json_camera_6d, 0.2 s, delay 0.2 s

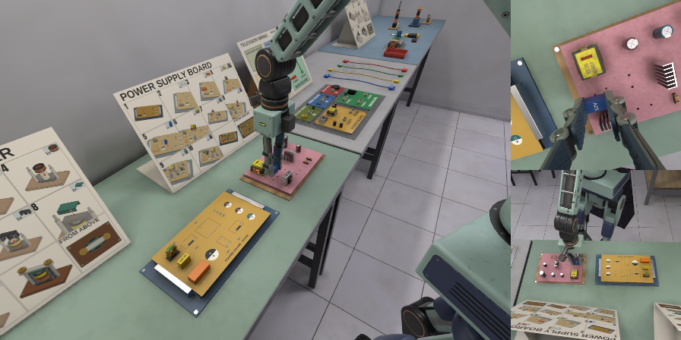R 50 -12 748, 3 78 63, 62 -51 60, 27. Base. Camera 528, -3 -78 -63
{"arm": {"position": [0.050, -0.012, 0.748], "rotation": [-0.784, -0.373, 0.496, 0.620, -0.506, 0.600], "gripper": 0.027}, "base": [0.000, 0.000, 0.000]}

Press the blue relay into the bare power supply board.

{"arm": {"position": [0.005, 0.010, 0.663], "rotation": [-0.364, -0.576, 0.732, 0.931, -0.250, 0.266], "gripper": 0.000}, "base": [0.000, 0.000, 0.000]}
